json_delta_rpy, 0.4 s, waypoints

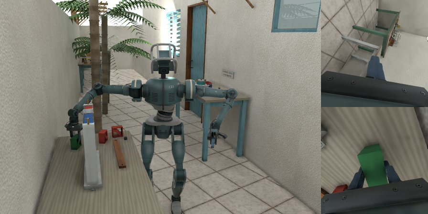R 204 -681 75, 0 1 -100, -11 -99 0, 48. L 402 345 107, 91 -24 -34, 33 -10 94, 0. Base. Camera 2087 -11 865, -96 -1 -27, -1 100 0

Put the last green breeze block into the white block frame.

{"right": {"position": {"x": 0.7, "y": 0.4, "z": 11.3}, "rotation": {"roll": -0.1, "pitch": 0.0, "yaw": 0.0}, "grip": 0.34}, "left": {"position": {"x": -0.1, "y": -0.1, "z": 0.1}}, "base": {"forward": 0.1, "left": 0.1, "turn_left": 0.0}}
